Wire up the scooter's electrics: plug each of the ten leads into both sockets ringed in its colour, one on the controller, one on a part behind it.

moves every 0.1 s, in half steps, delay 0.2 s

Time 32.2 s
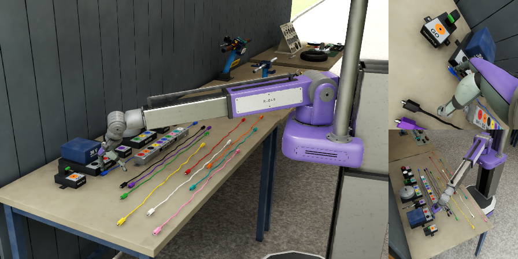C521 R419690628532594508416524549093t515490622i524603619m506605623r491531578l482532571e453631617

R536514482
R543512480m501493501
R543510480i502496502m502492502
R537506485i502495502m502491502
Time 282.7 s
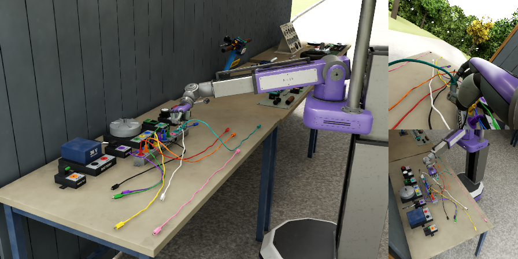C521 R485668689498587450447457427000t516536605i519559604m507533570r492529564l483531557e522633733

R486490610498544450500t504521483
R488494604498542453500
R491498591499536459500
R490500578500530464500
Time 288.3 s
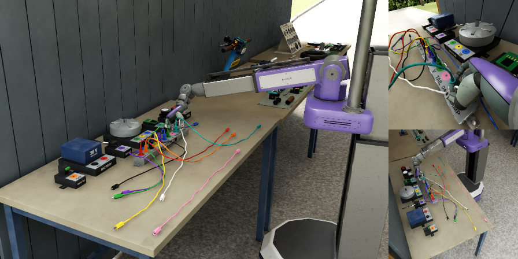C521 R478690735526573437404517479000t521536604i520558601m507533570r492528564l483531556e514645767

R502488501
R502488501
Rt502526478i505477481
Rt503528475i506476478
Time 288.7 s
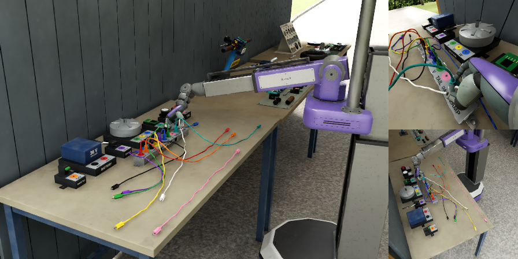C521 R478689735526574438404517479000t519536605i519558603m507533570r492528564l483531556e514644767

hold
Rt504528476i506476478l500500501
R502500501t502522483i504482486m500500503r500500502l500500502
R502506501t500505494i501497497m500501506r500501506l500501509
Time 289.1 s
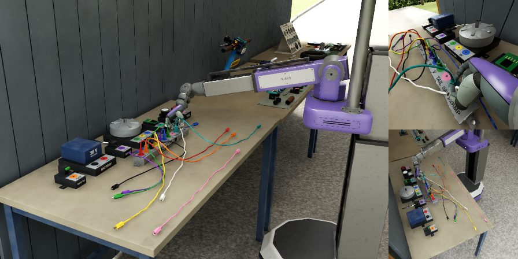C521 R478689735526573437404517479000t518537606i519558603m507533570r492528564l483531556e514644767

Rt499492498i499509501m499503514r500503513l500501512
R500504503t498490499i498511502l500501507
R501498506t497489501i497511503m500502509
R500490510t499492500i499504501m500501506r499501503l500501504
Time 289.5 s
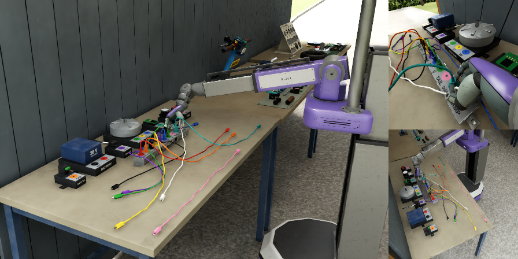C521 R478689735526573437404517479001t518532604i519563603m507534578r492530574l482531566e514644767

R498474519m500501503
R495458526i500499500
R488440531t499500500
R483426532t499501500
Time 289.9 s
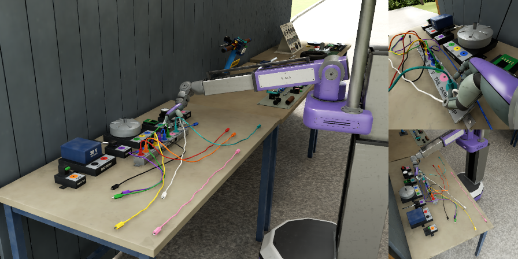C521 R477687737526574438404517479015t517523604i517570605m506536587r491532578l482532570e514642768

R480422523502500497500t499502500
R481424508506500492500t499503499
R489428489511500489500t499503499
R498430476517502485500t500502500
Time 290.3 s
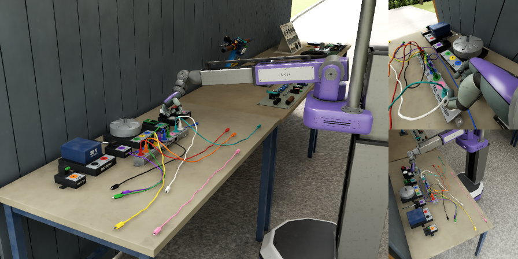C521 R473672742527574438404518480014t517524604i517569605m506536587r491532579l482532570e510630773

R511428466525502484500
R520428457534502486500t501501500
R532432449541502486500
R541438443545504487500
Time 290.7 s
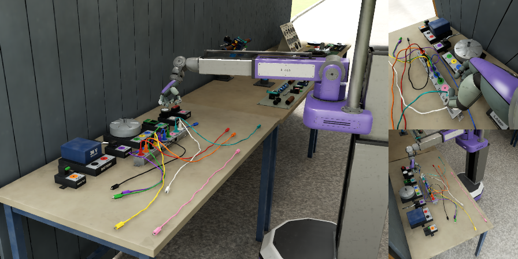C521 R473658737534579450406531485012t517526604i517569605m506536587r491532579l482532570e506613765

R552448439549510485500
R559460439549516482500
R566474440548518484500
R576488440548520487500
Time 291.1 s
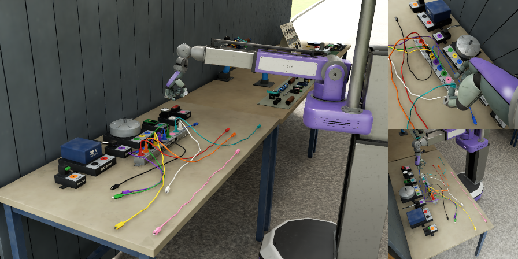C521 R483647726540588476409542503011t517527604i517569605m506536587r491532579l482532570e512595741

R586504437551522489500
R593518438552522492500
R602534437555518494500
R609546437558512497500
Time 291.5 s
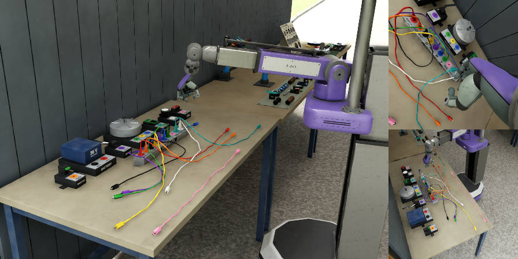C521 R499645715545589501416543532011t518527604i517569605m506536587r491532579l482532570e524590714

R614556437562498498500
R615564439565484497500
R611570444562480498500
R607574449557484501500
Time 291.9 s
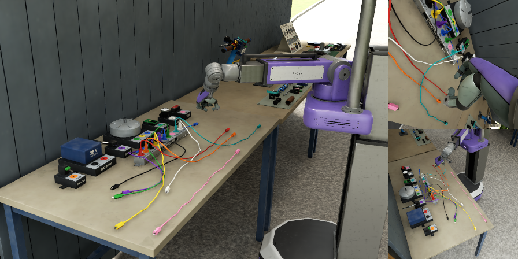C521 R521655704546581536417524551011t518527604i517569605m506536587r491532579l482532570e544603686

R593570461546492505500
R579566470533498510500
R561560479521500509500
R548554487512500507500
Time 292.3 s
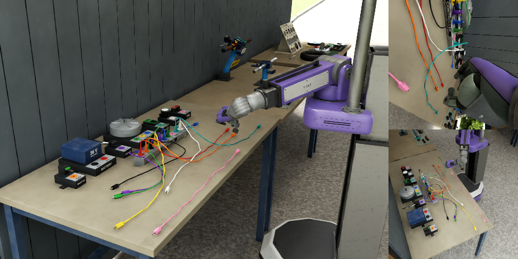C521 R542668696538563568412501548011t518527604i517569605m506536587r491532579l482532570e567626665

R529546495505502504500
R516538499
R504526501
R502514501
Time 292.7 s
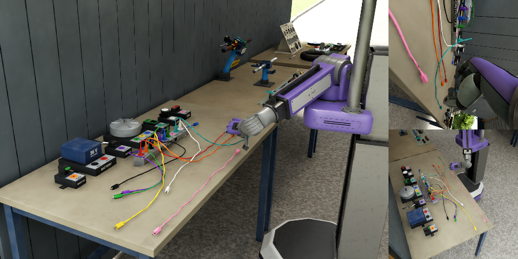C521 R550679693535558573412493548011t518527604i517569605m506536587r491532579l482532570e577640660

hold
R502500501
hold
hold
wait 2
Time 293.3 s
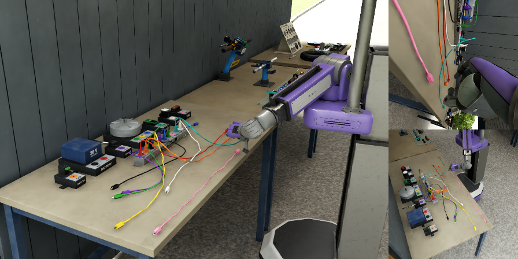C521 R551682693535559573413493548011t518527604i517569605m506536587r491532579l482532570e577643660

R500500503
R499500504
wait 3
R500508500500498500500t500503500i501496499
R502520501500496500500t500503499m500500499r500499499
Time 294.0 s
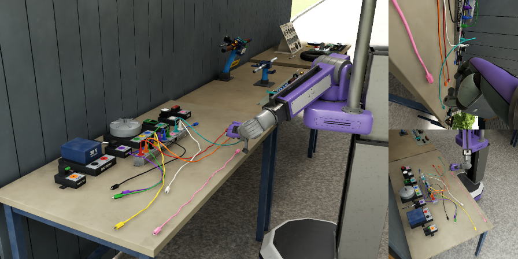C521 R550682694535559573413493548011t518527604i517569605m506536587r491532579l482532570e577643660

R500532503502494501500t501510496i502489495m500499496r501499496l501500498
R500540503502494501500t500501500i500499500m500501500r500500499l500500501
R500544503500496500500t500502500i500496499m500500501r500500499l500500501
R502546501t499497502i499504502r500500501
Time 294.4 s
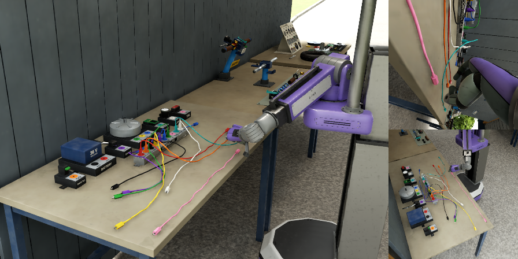C521 R550687694533558574411492545001t518533602i519562603m506536585r491531577l482532569e578646660

R502542501499498502500t500498501m500500501
R502536501t500498501
R500526503
R499516502498500499500
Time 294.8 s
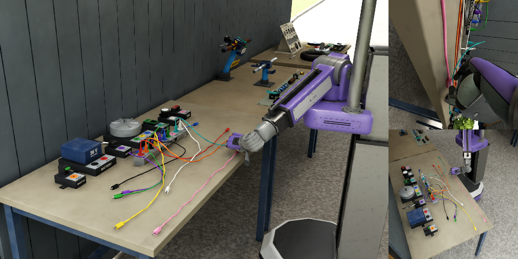C521 R550696694531558575410492543005t518531604i518565604m506536587r491531578l482532570e579654660

hold
R500504503
Rt504499502
Rt504498502i500500501
Rt504500502i500499501
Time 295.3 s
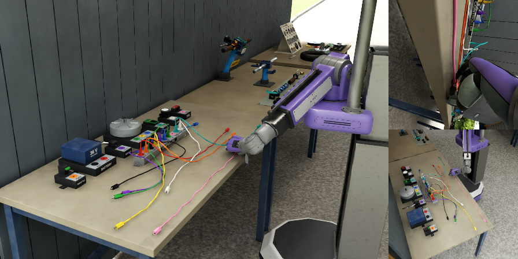C521 R550699694531559575410493543005t515531603i518565605m506536587r491531578l482532570e578657660

Rt503504501i501496500
Ri501495500
Ri501495499
Ri501495499
Rt502503500i501495498
Rt502501500
